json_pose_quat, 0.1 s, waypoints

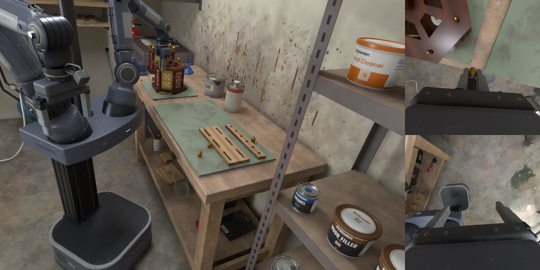R 329 -331 1187, 0 0 -100, 0 -100 0, 110. L 46 516 1080, 1 -1 -100, 89 -45 1, 18. Base. Camera 897 -730 1546, -35 79 -51, 89 45 10
{"right": {"position": [0.329, -0.331, 1.187], "rotation": [0.000, -1.000, 0.001, 0.000], "gripper": 0.110}, "left": {"position": [0.046, 0.516, 1.080], "rotation": [0.006, 0.852, 0.523, 0.004], "gripper": 0.018}, "base": [0.000, 0.000, 0.000]}

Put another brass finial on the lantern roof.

{"right": {"position": [0.330, -0.331, 1.187]}, "left": {"position": [0.024, 0.539, 1.090], "rotation": [0.002, 0.834, 0.552, 0.002], "gripper": 0.000}, "base": [0.000, 0.000, -0.001]}
